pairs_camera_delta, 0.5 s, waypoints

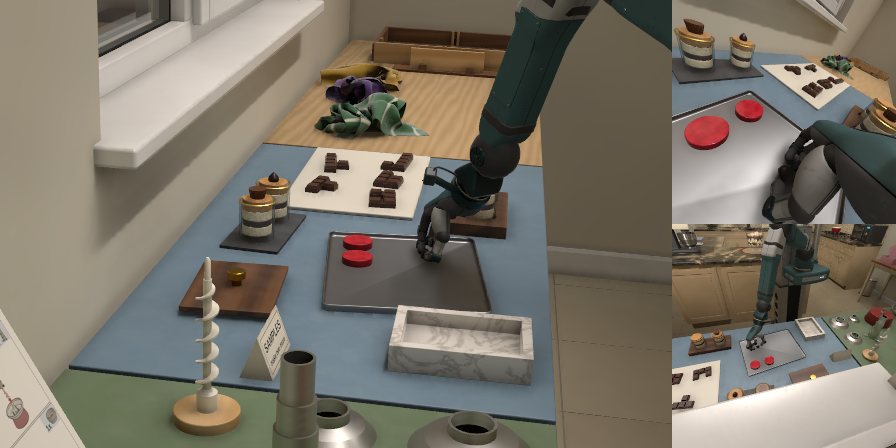R 144 58 1842, -31 94 16, -17 -22 96, 20, tips 17 23 107, 17 71 108, 6 44 72. Camera 1439, 4 -94 -33

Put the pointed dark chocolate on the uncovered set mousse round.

position x=+13 y=-21 z=-6 rotation rx=+2.8 ry=+4.6 rz=+9.1 grip=-1 thumb thumb_x=+0 thumb_y=+0 thumb_z=+0 index index_x=+0 index_y=+0 index_z=+0 middle middle_x=+0 middle_y=-1 middle_z=+2
